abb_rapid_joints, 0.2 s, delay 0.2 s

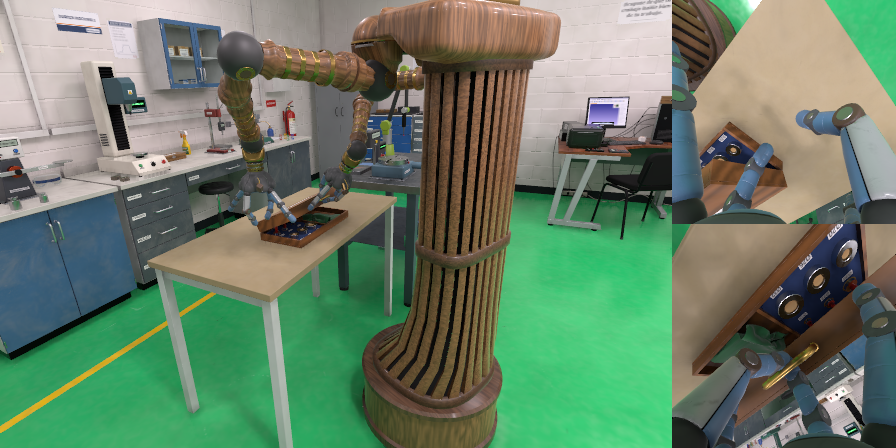R joints -5 92 -130 120 32 -72 125, 491 173 150, 54 23 -81, 75 32 59, 0, tips 0 -3 175, 116 0 177, 0 4 176, -116 0 176. L joints 93 102 -125 127 77 -55 -33, 394 538 181, 0 0 -100, -39 92 0, 49, tips 0 34 179, 143 0 160, 0 -34 179, -146 0 157. Torso joints 467. Base. Camera -815 1125 641, 74 -57 -35, -62 -78 -4
T_ROB_R: MoveAbsJ [-5.2,91.6,-130.3,119.9,32.4,-71.7,125.1], vmax, fine, tool0;
T_ROB_R: g_MoveTo 0.0;
T_ROB_R: Set_thumb [0.0,-2.6,175.5];
T_ROB_R: Set_index [115.9,0.0,177.3];
T_ROB_R: Set_middle [-0.4,4.4,175.9];
T_ROB_R: Set_ring [-115.7,0.0,176.5];
T_ROB_L: MoveAbsJ [93.4,101.5,-125.2,126.6,77.3,-54.7,-33.4], vmax, fine, tool0;
T_ROB_L: g_MoveTo 49.2;
T_ROB_L: Set_thumb [0.0,34.5,179.1];
T_ROB_L: Set_index [143.2,-0.4,160.1];
T_ROB_L: Set_middle [0.4,-34.3,179.1];
T_ROB_L: Set_ring [-145.9,0.0,157.2];
Set_torso [466.6];
Set_base [0.0,0.0,0.0];

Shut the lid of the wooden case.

T_ROB_R: MoveAbsJ [-4.7,77.9,-134.6,116.4,14.8,-81.6,127.5], vmax, fine, tool0;
T_ROB_R: Set_thumb [0.0,2.8,171.7];
T_ROB_R: Set_index [115.7,0.0,177.4];
T_ROB_R: Set_middle [0.4,-7.0,168.4];
T_ROB_R: Set_ring [-115.6,0.0,177.5];
T_ROB_L: g_MoveTo 49.0;
T_ROB_L: Set_thumb [0.0,34.3,179.1];
T_ROB_L: Set_index [147.2,-0.4,156.1];
T_ROB_L: Set_middle [0.4,-34.4,179.0];
T_ROB_L: Set_ring [-145.4,0.0,157.7];
Set_base [-0.1,0.0,0.0];
